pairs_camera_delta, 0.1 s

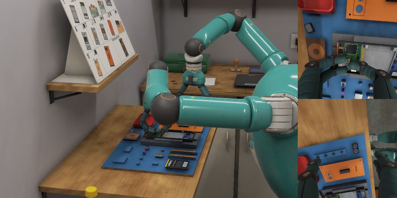R 175 27 1944, 2 95 31, 91 10 -39, 126, tips 0 -75 146, 12 74 147, -12 74 147. L 21 124 1789, -4 95 32, 98 11 -19, 2, tips 0 11 130, 12 -10 132, -12 -6 129. Base. Camera 1602, -2 -95 -30

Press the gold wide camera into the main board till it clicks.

R: thumb thumb_x=+0 thumb_y=+0 thumb_z=+0 index index_x=+0 index_y=+0 index_z=+0 middle middle_x=+0 middle_y=+0 middle_z=+0 | L: position x=+0 y=+2 z=+1 rotation rx=+0.0 ry=-0.9 rz=-0.3 grip=-2 thumb thumb_x=+0 thumb_y=-3 thumb_z=-2 index index_x=+0 index_y=+4 index_z=-3 middle middle_x=+0 middle_y=+0 middle_z=+1 | base forward=+0 left=+0 turn_left=+0.0
